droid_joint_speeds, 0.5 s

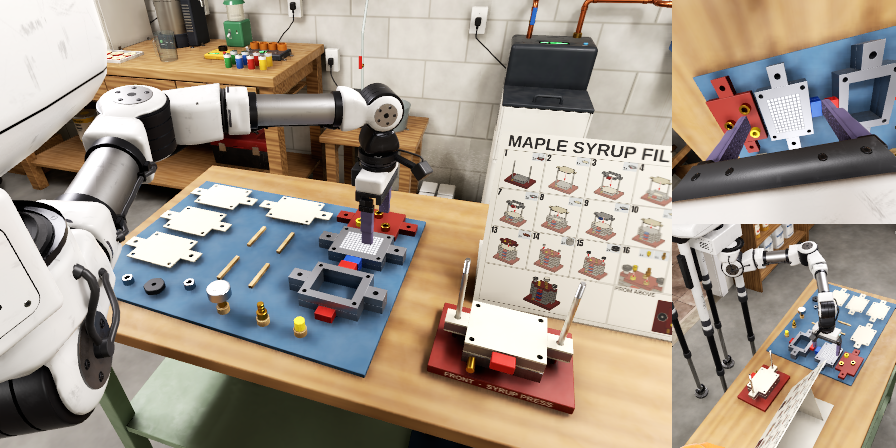R joints -32 99 95 88 82 85 34, 794 -117 94, 1 1 -100, -100 -1 -1, 100. Torso joints 653. Base. Camera 130 -317 567, 76 32 -57, 37 -93 -3

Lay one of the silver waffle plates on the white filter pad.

[0.01, -0.03, 0.03, -0.01, 0.03, -0.03, 0.00, 0.09, 0.000, 0.000, 0.000, 0.000]
